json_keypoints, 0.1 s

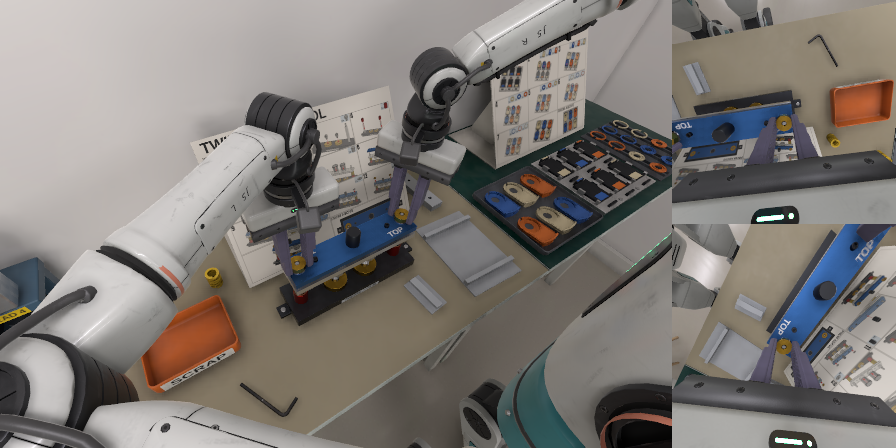R 444 -4 145, 1 0 -100, 91 41 1, 27. L 450 220 144, 0 0 -100, 4 100 0, 27. Base. Camera 157 343 605, 54 -37 -76, -54 -84 2
{"right": {"points": [443.4, -4.4, 265.1, 422.8, -13.9, 145.0, 465.7, 5.1, 145.3]}, "left": {"points": [449.9, 219.8, 263.6, 451.3, 243.1, 143.6, 449.4, 196.2, 143.7]}, "base": [0.0, 0.0, 0.000]}

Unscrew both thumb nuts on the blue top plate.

{"right": {"points": [442.5, -5.2, 265.0, 437.0, -12.7, 145.0, 449.5, 2.9, 145.1]}, "left": {"points": [449.8, 219.6, 264.5, 446.0, 228.7, 144.5, 454.7, 210.6, 144.5]}, "base": [-0.3, 0.1, 0.000]}
